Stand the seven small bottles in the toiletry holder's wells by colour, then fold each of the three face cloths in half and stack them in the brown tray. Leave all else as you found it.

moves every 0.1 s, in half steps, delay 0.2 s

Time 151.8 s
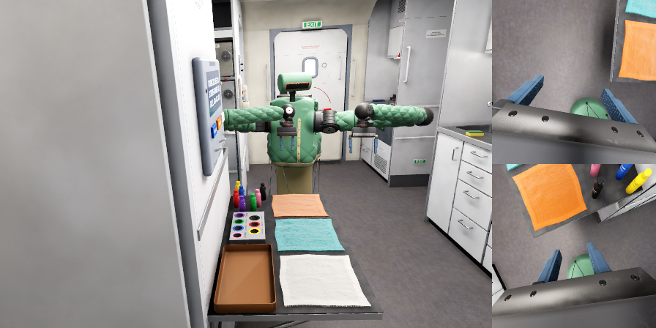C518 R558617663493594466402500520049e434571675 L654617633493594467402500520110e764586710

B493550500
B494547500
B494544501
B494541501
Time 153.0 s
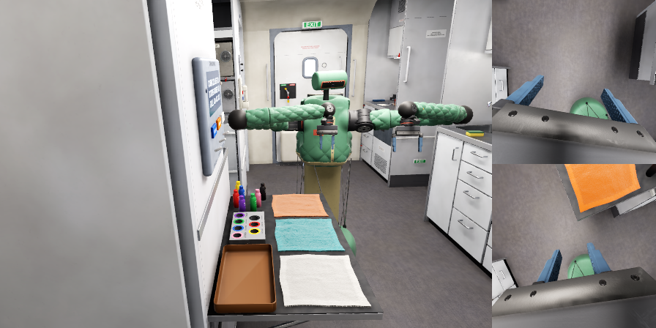C518 R607617660493594466402500520049e485571671 L704617630493594467402500520110e815586707

B499511500
B499507500
hold
B502503497
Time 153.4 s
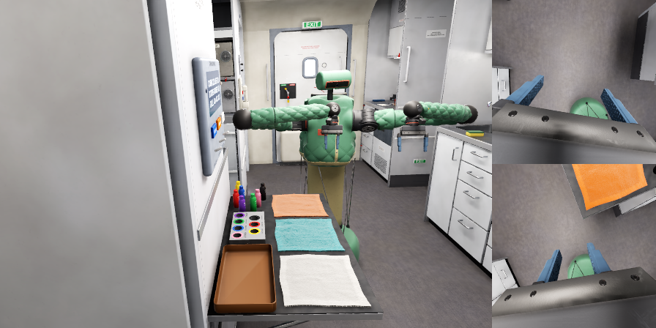C518 R612617660493594466402500520049e490571670 L708617630493594467402500520110e820586707

B505509492
B507516487
B510523482
B514530476
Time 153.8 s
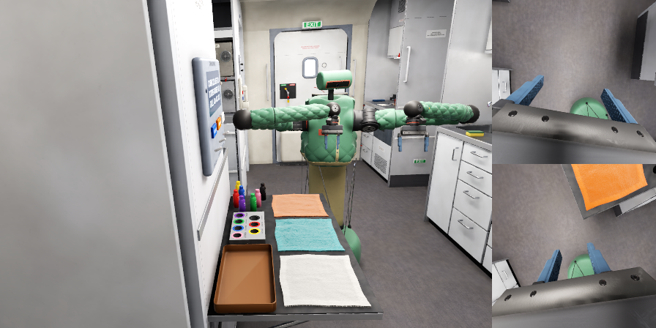C518 R612617657492594467403500523049e491571671 L707617625493594467403500523110e822586701

B517536471
B519540468
B522544465
B524547462
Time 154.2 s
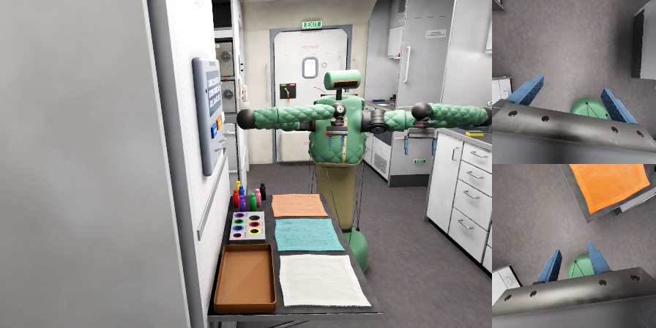C518 R616617648489594467405500532049e496571673 L708617607489594468405500531110e828586675

B524549460
B525552458
B525552458
B526553457
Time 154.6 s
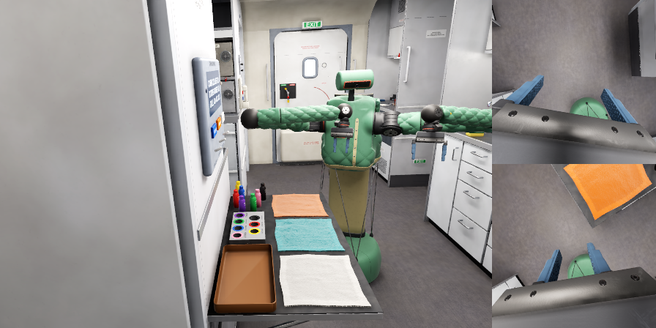C518 R619617637485594469410500543049e503571676 L705617584486594469410500543110e832586637

B525550460
B524548462
B522545464
B519540467
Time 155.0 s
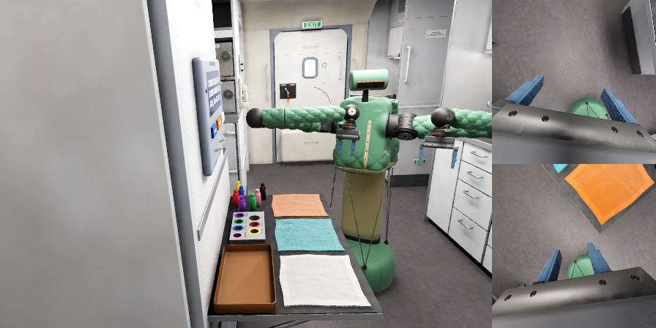C518 R620617625482594471415500553049e510571678 L700617564482594471415500552110e832586597

B517535471
B514529477
B511523482
B507516487
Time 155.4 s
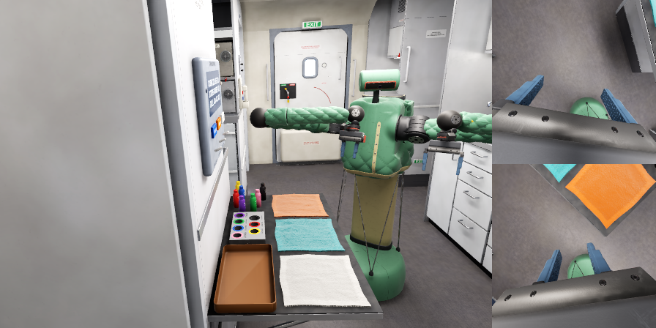C518 R620617617479594473420500560049e515571679 L694617549480594473420500560110e829586570

B504509493
hold
hold
hold
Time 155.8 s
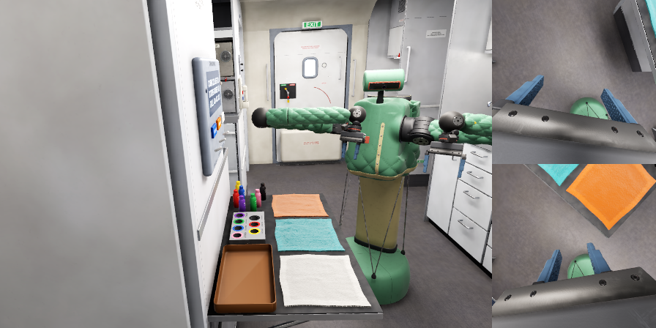C518 R620617614479594473422500562049e517571679 L693617544479594473421500562110e828586562

hold
hold
B500501499
B502504497
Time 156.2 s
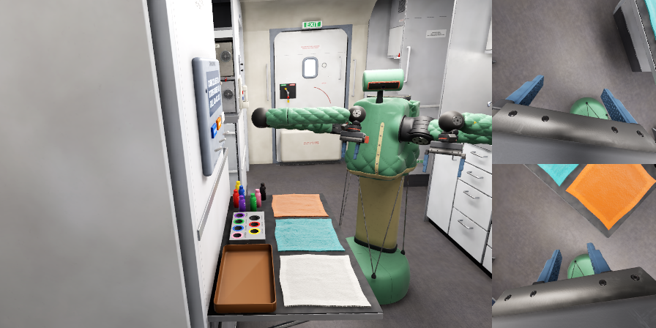C518 R620617614479594473422500562049e517571678 L693617544479594473421500562110e828586563

B504507494
B505511491
B507516488
B510521485
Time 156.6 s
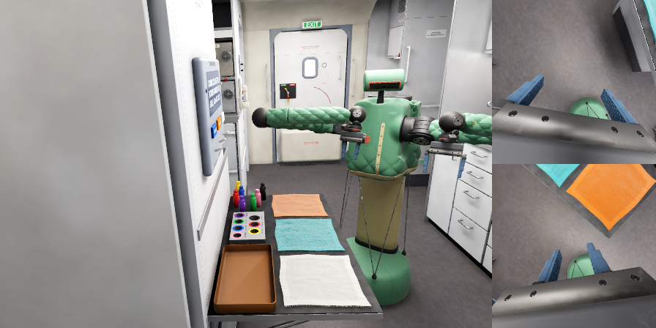C518 R620617613478594473423500563049e518571678 L691617542479594474422500563110e827586557

B511524482
B513527478
B515531475
B517535473
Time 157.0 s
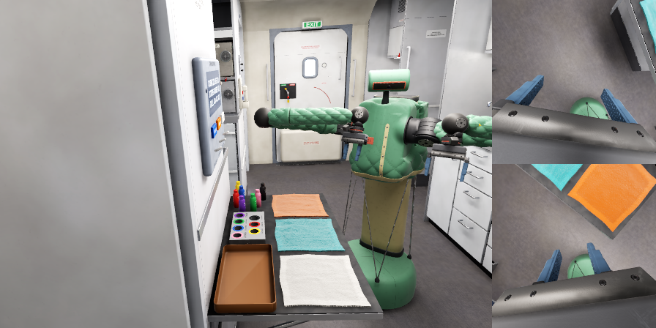C518 R620617606476594475427500568049e521571678 L686617530477594475427500568110e823586540

B519538470
B520541468
B521544467
B522546465
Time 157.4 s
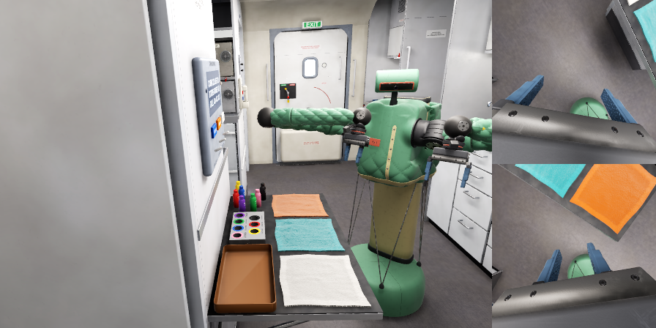C518 R618617596474594477434500575049e527571677 L677617514475594477433500575110e815586513

B524548462
B525549461
B526552459
R500498504 B527554458
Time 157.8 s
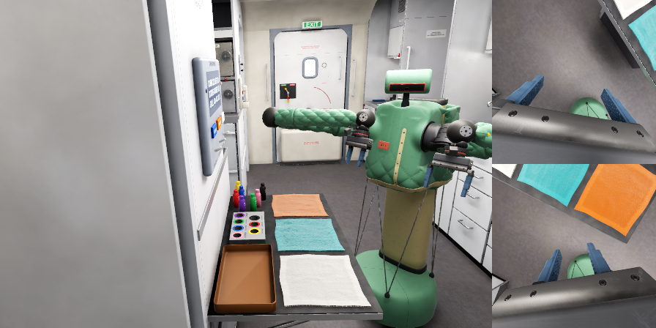C518 R615617584472594480443500582049e534571676 L664617496472594480443500582110e801586479

B527554458
B527555457
B528556455
B529556456
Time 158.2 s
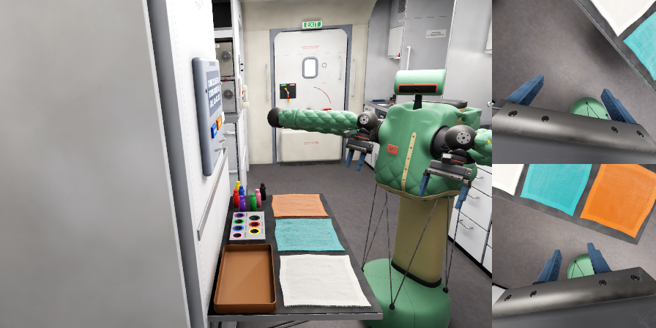C518 R611617573470594484453500588049e541571673 L649617480470594484452500588110e780586442

B528555457
B528556456
B528555457
B527554458
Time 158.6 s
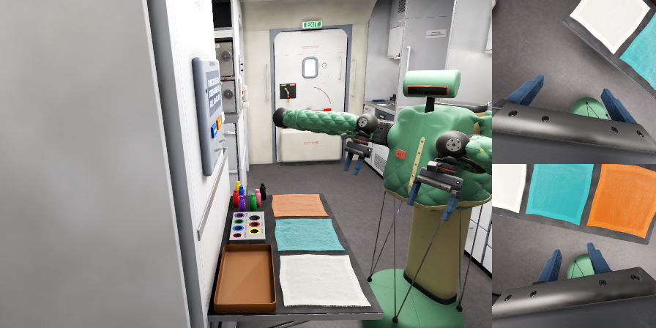C518 R604617560468594488465500594049e549571669 L629617463468594488465500594110e754586408

B527553458
B526551459
B524549461
B523547463
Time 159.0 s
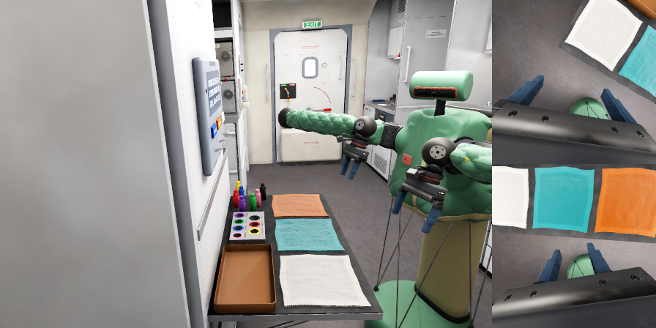C518 R594617548466594493479500598049e555571664 L606617448467594493479500598110e725586379

B523546464
B521543467
B519539469
B518536472
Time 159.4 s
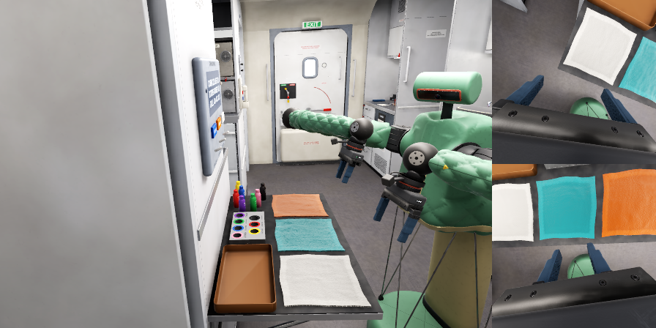C518 R587617540466594497490500599049e560571660 L587617439466594496489500599110e697586357

B516534474
B514530476
B513527479
B511523482
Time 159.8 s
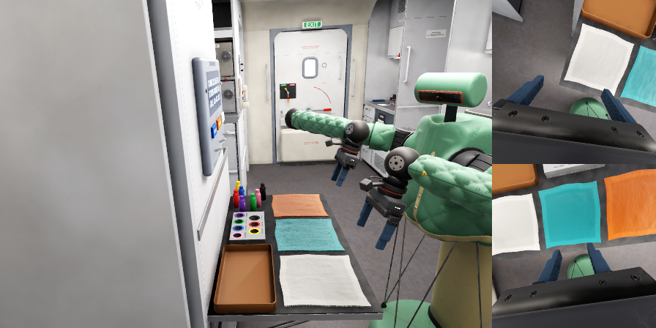C518 R581617535466594499497500600049e564571656 L575617435466594499496500600110e676586343

B509519486
B507514489
B505510491
B503506495
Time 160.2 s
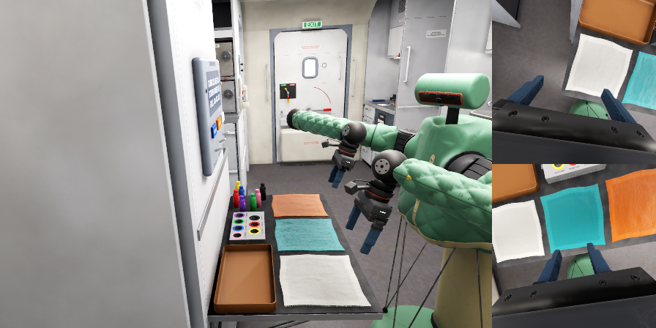C518 R577617532466594501502500600049e565571654 L565617432466594500501500600110e663586336

hold
hold
hold
hold
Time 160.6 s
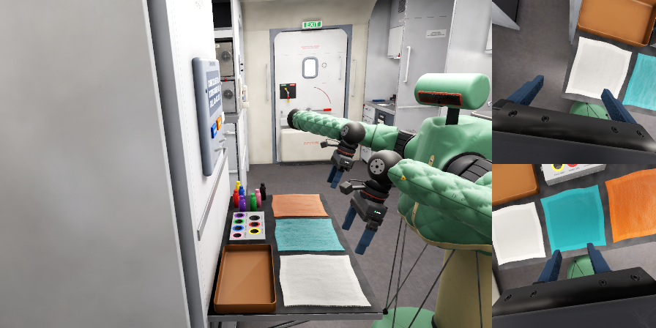C518 R577617532466594501502500600049e565571653 L564617432466594500502500600110e660586335

R500498502
R492500508
R481502515
R471502525
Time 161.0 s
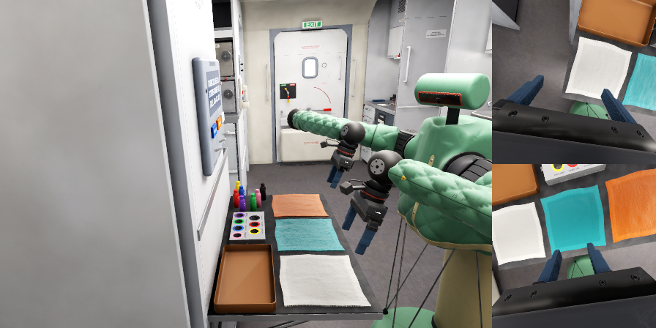C518 R576617532466594501502500600049e566571654 L564617432466594501502500600110e660586335

R461504532
R448506540
R438506546
R432508549
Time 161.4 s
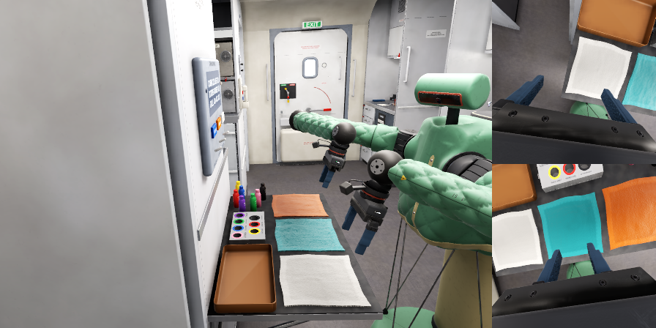C518 R565619540466594501502500600049e570575663 L564617432466594501502500600110e660586335

R430510551
R428508551e530520543
R426508553500502500497e530516543
R430508553
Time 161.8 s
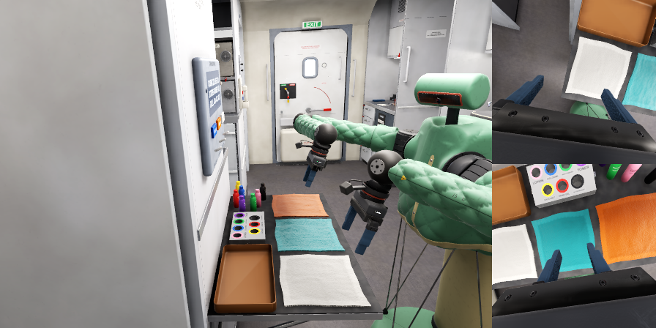C518 R550621550466594501502500600049e578580674 L564617432466594501502500600110e661586335

R430508551500500502500
R428510553
R430508551
R430508551
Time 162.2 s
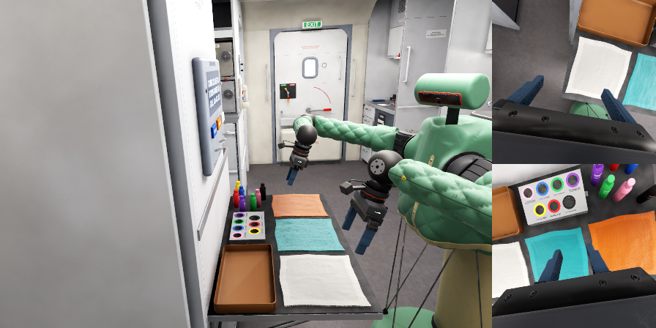C518 R532624563466594501502500600046e584584682 L564617432466594501502500600110e661586335

R430508551
R428510551e510510510
R428508551500500502497e508508508
R428508553e506510506
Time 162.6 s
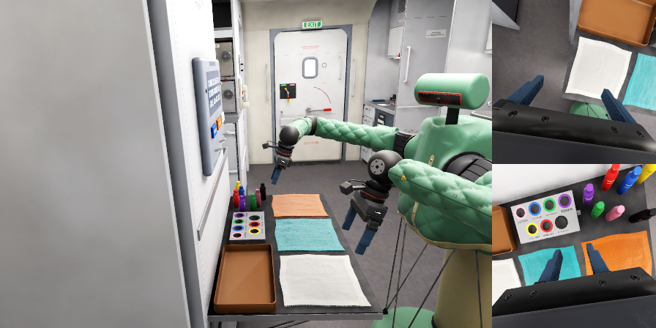C518 R518626572466594501503500600046e588587686 L564617432466594501502500600110e661586335

R428512551
R432518543500502500500
R432526537
R439534528
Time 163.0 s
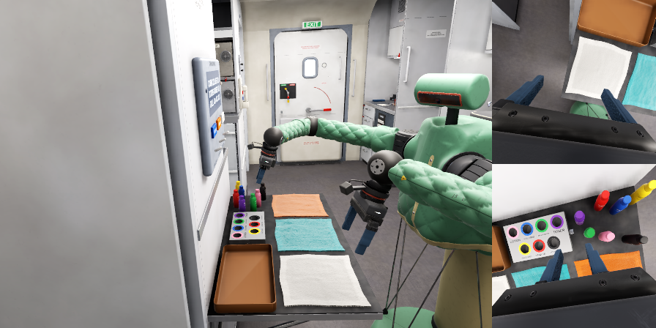C518 R500631584466594501503500600043e589589688 L564617432466594501502500600110e661586335

R447536520
R459534512
R468532507
R474528505
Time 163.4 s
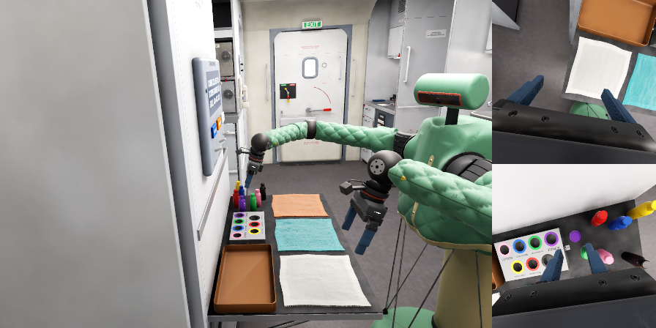C518 R490638587466594501503500600043e587593686 L564617432466594501502500600110e661586335

R480522503
R486516501
R492510500
R498504502
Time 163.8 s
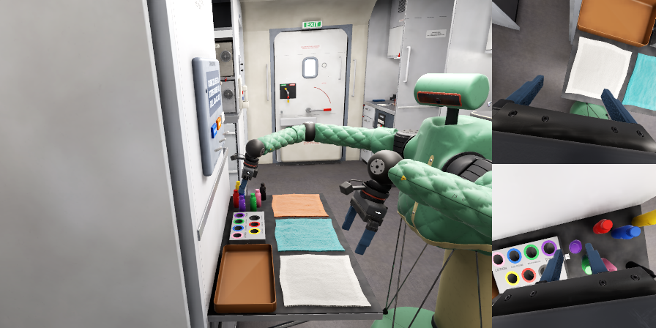C518 R484644588466594501503500600043e585596684 L564617432466594501502500600110e661586335

hold
hold
hold
R502506502500500500497
R502516502500500500495
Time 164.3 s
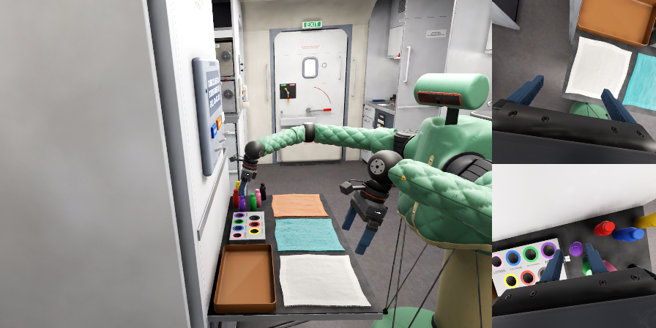C518 R484645588466594501503500600043e585596684 L564617432466594501502500600110e661586335

R500522502
R500522502
R502522500
R504518500
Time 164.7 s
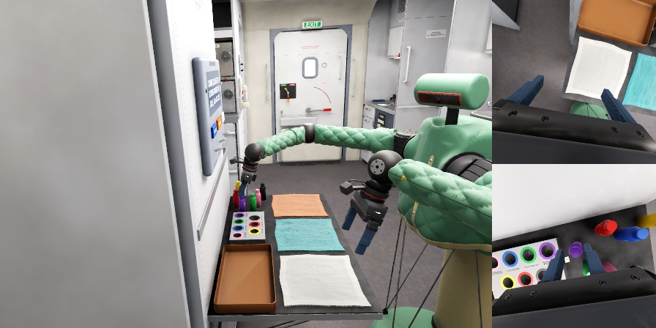C518 R483649588466594501503500600038e585598683 L564617432466594501502500600110e661586335

R504514502
R502508502500500502497
R502504502
hold
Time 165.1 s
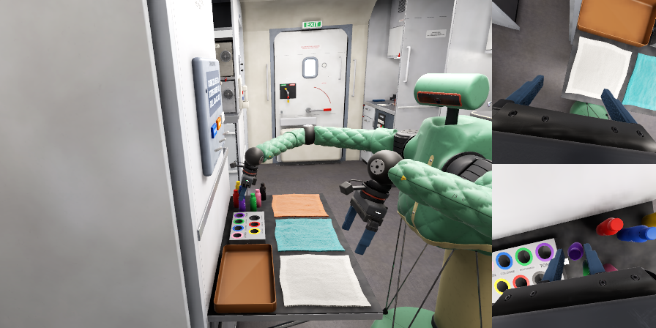C518 R484653588466594501503500600038e585600684 L564617432466594501502500600110e661586335

hold
R502496502498500500494
hold
R502498502500500500494
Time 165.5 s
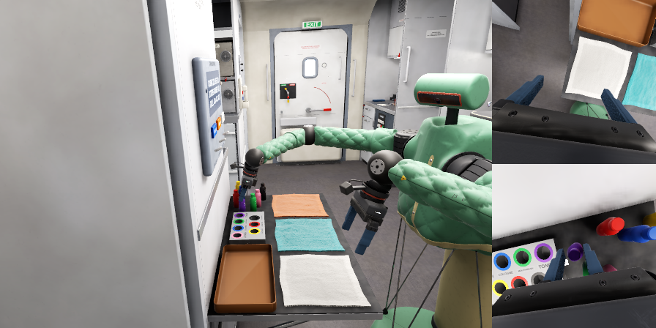C518 R484653588465594501503500600029e585600684 L564617432466594501502500600110e661586335

Re492498492
R502498500500500500494
hold
R500500502500500500494
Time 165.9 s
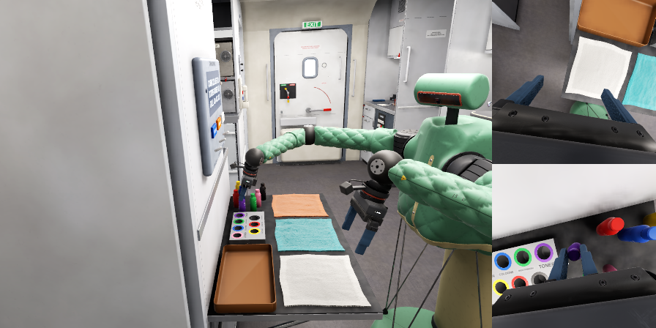C518 R484653588466594501503500600021e585599684 L564617432466594501502500600110e661586335

R500500502
hold
hold
R502492502
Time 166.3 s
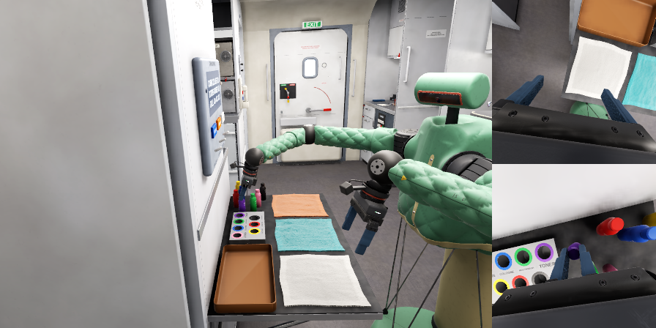C518 R484653588466594501503500600020e585599684 L564617432466594501502500600110e661586335

R502480502
R502466502
R502456500
R502452490
R499452478
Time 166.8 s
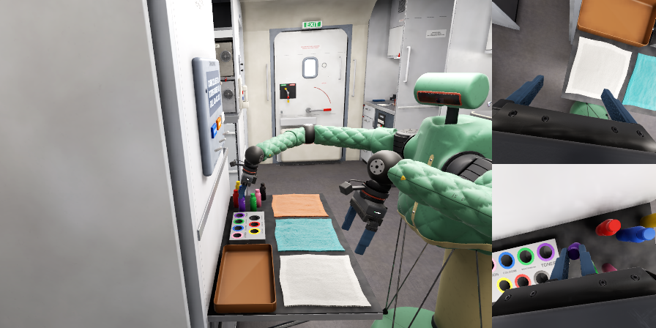C518 R484647588466594501503500600020e585597684 L564617432466594501502500600110e661586335

R495468462
R494486450
R494496448
R496496456
